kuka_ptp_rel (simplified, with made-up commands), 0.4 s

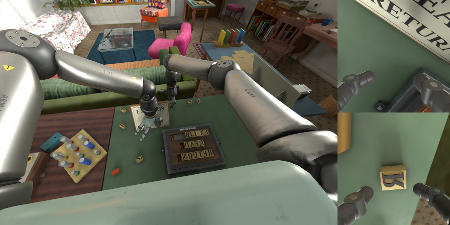R joints 85 7 -107 46 -73 8 116, 666 -107 58, 2 1 -100, 96 27 2, 47, tips 0 -33 145, 23 102 129, 0 31 147, -23 102 129. L joints 105 8 -125 105 -56 7 -57, 451 32 80, -2 2 -100, 49 -87 -3, 46, tips 0 33 145, 23 -102 129, 0 -31 147, -23 -98 133. Torso joints 786. Base. Head -9 54. Camera 129 -11 683, 57 -9 -81, -15 -99 0

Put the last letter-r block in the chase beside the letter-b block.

R: PTP_REL {A1 -0.32, A2 -0.36, A3 -0.05, A4 -0.47, A5 0.22, A6 -0.20, A7 0.43}
R: GRIP(47.3)
L: PTP_REL {A1 0.43, A2 15.61, A3 -2.02, A4 2.82, A5 -2.07, A6 -2.96, A7 -43.77}
L: GRIP(46.6)
